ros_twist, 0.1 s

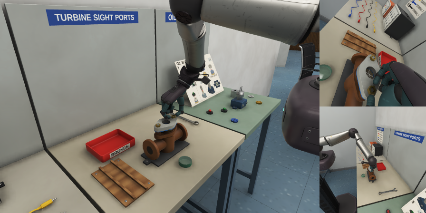R 542 -52 134, 0 0 -100, 37 93 0, 13, tips 17 27 107, 18 67 108, 6 44 74, -10 40 66, -21 39 59. Base. Camera 121 543 505, 58 -71 -40, -78 -63 -1

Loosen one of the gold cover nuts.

twist: {linear: {x: 0.004, y: -0.005, z: 0.003}, angular: {x: 0.01, y: -0.02, z: -2.17}}
gripper: {position: 0.014}
thumb: {thumb_x: 0.000, thumb_y: 0.000, thumb_z: 0.000}
index: {index_x: 0.000, index_y: 0.000, index_z: 0.000}
middle: {middle_x: 0.000, middle_y: 0.000, middle_z: 0.000}
ring: {ring_x: 0.000, ring_y: 0.000, ring_z: 0.000}
little: {little_x: 0.000, little_y: 0.000, little_z: 0.000}
cmd_vel: {linear: {x: 0.000, y: 0.000}, angular: {z: 0.00}}
